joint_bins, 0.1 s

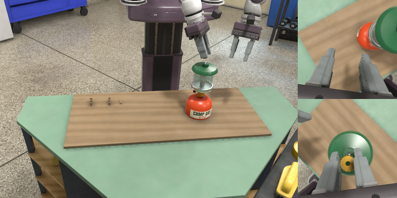R joints -24 28 20 98 -132 -17 -75, 474 52 289, 24 34 -91, 82 -58 0, 24. L joints 7 29 15 110 56 19 83, 484 182 275, 29 -23 -93, -62 -79 0, 42. Torso joints 937. Base. Camera 1385 -281 711, -82 11 -56, 12 99 3

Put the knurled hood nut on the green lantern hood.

127 131 126 126 126 128 130 0 128 128 128 128 128 128 128 113 128 128 128 128
